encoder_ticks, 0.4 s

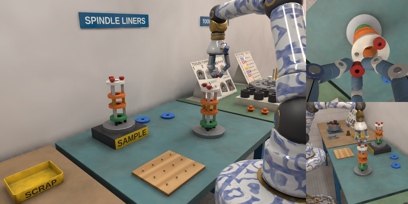R joints 59 31 36 71 -18 84 -48, 468 -313 1099, 0 0 -100, 92 38 0, 16, tips 0 -16 146, 14 7 146, -15 8 146. Torso joints 520. Base. Camera -55 590 1289, 69 -66 -29, -70 -71 -4
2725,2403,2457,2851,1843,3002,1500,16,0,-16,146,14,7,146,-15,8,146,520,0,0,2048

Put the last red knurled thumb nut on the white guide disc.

2725,2406,2456,2854,1842,2996,1500,2,0,-10,143,5,3,142,-8,5,143,520,0,0,2048
